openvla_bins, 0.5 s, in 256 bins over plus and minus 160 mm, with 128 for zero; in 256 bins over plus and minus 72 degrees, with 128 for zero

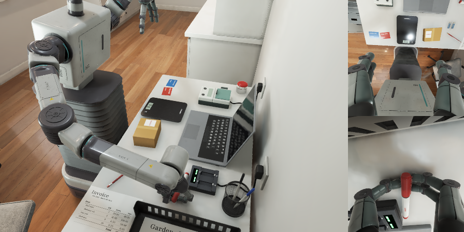R 6 306 867, 2 73 68, -94 -23 27, 13, tips 0 -16 127, 12 15 128, -12 14 129. L -108 -388 990, 0 77 64, -28 61 -74, 126, tips 0 75 145, 12 -74 147, -12 -74 147. Camera 1545, 0 -77 -64

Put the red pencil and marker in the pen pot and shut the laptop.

128 125 125 128 128 128 0 128 129 128 128 126 127 128 126 128 128 128 128 128 128 128 255 128 128 128 128 128 128 128 128 128
